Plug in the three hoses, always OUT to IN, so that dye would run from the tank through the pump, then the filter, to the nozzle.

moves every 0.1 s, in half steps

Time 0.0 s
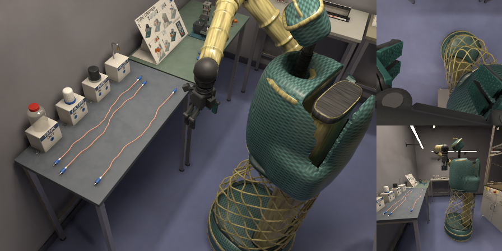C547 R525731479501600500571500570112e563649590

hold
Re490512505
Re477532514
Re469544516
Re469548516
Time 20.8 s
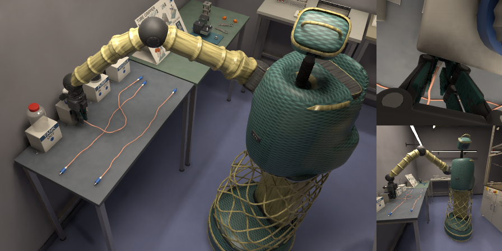C547 R382806546498600501545500589014e476672534

R502498500
R506498498
hold
R506496496
hold
hold
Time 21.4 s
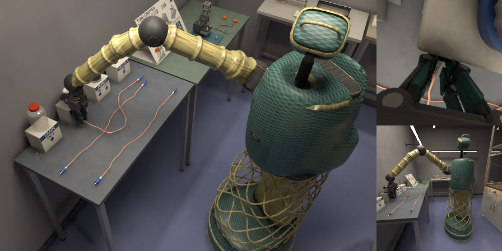C547 R383806546496600502545500589014e477671533

R502498500
hold
hold
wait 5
R502498500500500500524
hold
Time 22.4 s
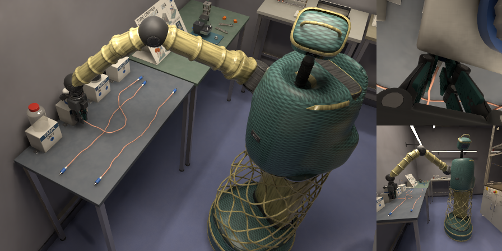C547 R383806546497600502545500589014e477671534

hold
hold
R500496498
R502480498500502500500
R508462497500504500500
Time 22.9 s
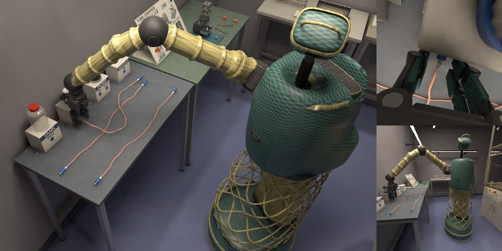C547 R383804546497600502546500589038e477670533

R523454508500510500500
R538458525500520500500
R547470541500530500500
R554484554500534498500
R555492560500536498500
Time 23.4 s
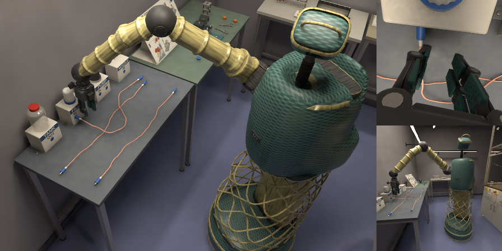C547 R392796552497600502561500579038e484659534

R551494562500536498500
R547494565502536498500
R543494569502538500500
R541498569500536500500
R539500573500536498500
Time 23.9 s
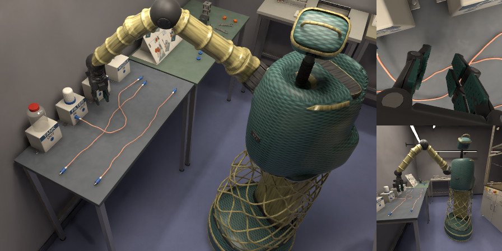C547 R406794572498600503586500550038e488653538

R537500573500536498500
R537500573500536500500
R537498573502536500500
R540498575502536500500
R537498573500536500500
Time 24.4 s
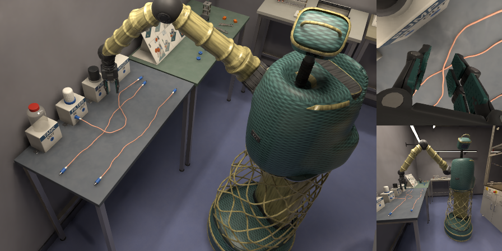C547 R417794593499600503598500518038e489651545

R537500573500538498500
R535500574500536498500
R535500572502536500500
R537498573502536500500
R539500573500536500500
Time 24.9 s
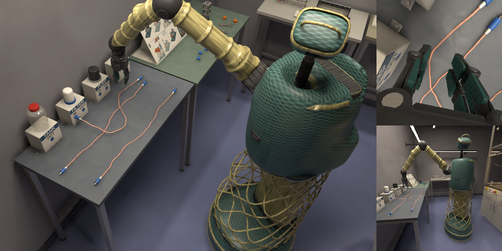C547 R427794613501600503598500482038e489651552

R539502573500538500500
R539506571500536500500
R539510569502536500500
R539512567502536500500
R536518560500532500500
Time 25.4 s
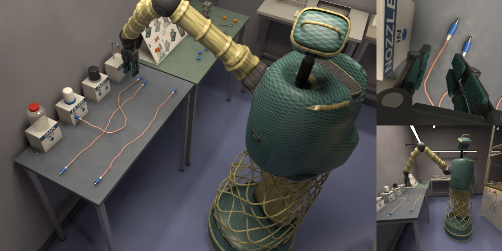C547 R439797633502600503586500449038e487654561

R530526548500528500500
R520528533500522500500
R509524515500514500500
R504514504
hold
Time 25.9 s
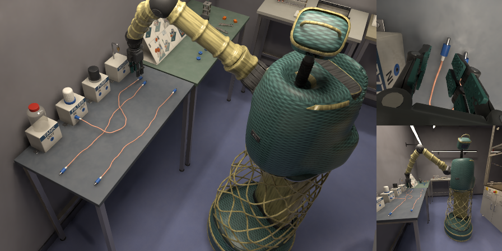C547 R443803640502600502576500435038e485659567

hold
hold
R503512492502498500497e493508490
R505528484502496500493
R503538484
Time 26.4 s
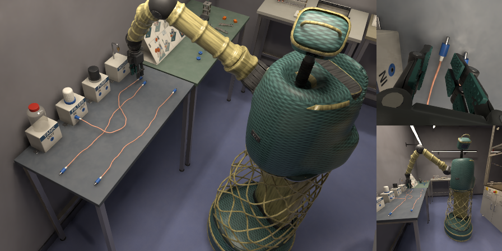C547 R444806639502600503577500436031e484660565

R503542490500498500500
R504538496
R504528498
R502512498
hold
